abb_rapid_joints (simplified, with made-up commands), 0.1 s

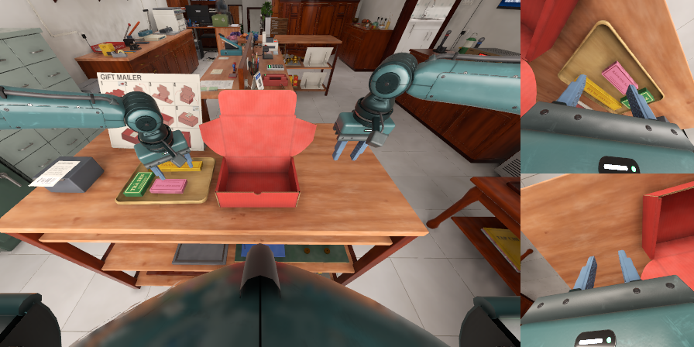R joints 112 51 -109 104 97 -80 52, 482 -235 173, 14 1 -99, 0 100 1, 40. L joints 117 49 -125 110 87 -68 94, 483 252 118, 23 10 -97, -56 83 -5, 73. Torso joints 370. Base. Head 0 46. Camera 110 0 479, 70 0 -71, 0 -100 0
T_ROB_R: MoveAbsJ [112.3,50.7,-109.0,104.3,97.2,-79.6,51.9], v10, fine, tool0;
T_ROB_R: g_MoveTo 40.0;
T_ROB_L: MoveAbsJ [116.5,48.5,-124.9,109.6,86.8,-68.4,93.5], v10, fine, tool0;
T_ROB_L: g_MoveTo 73.3;
Set_torso [369.8];
Set_base [0.0,0.0,0.0];
Set_head [0.0,45.6];

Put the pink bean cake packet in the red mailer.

T_ROB_R: MoveAbsJ [112.2,50.2,-109.1,104.1,97.2,-79.9,52.1], v20, fine, tool0;
T_ROB_L: MoveAbsJ [115.0,49.1,-124.0,107.1,88.0,-70.5,99.6], v100, fine, tool0;
Set_base [0.0,-0.2,0.0];
Set_head [0.0,45.5];
